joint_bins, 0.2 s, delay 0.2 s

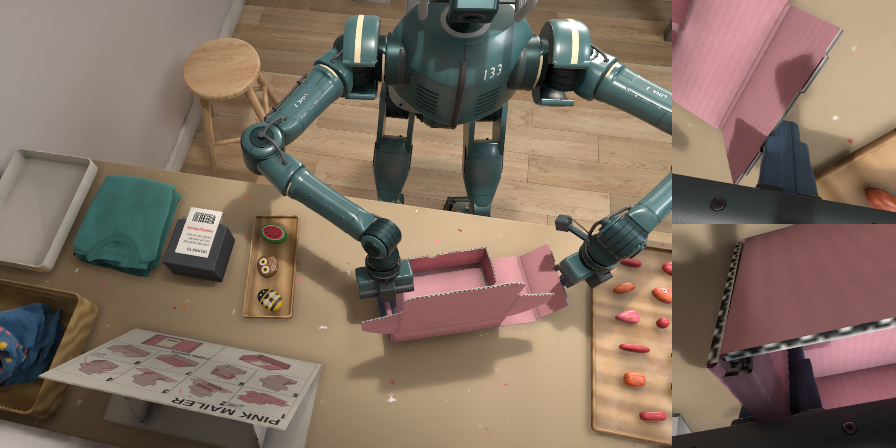R joints 95 35 -98 95 -104 69 -130, 561 -122 21, 38 9 -92, -23 97 0, 9. L joints 101 53 -97 98 -78 84 -103, 481 236 59, 3 -16 -99, -53 83 -15, 0. Torso joints 245. Base. Camera 892 -121 1114, -43 -11 -90, -10 99 -7

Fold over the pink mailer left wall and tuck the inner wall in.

128 128 128 128 128 128 128 20 131 114 127 122 126 136 135 1 128 128 128 128
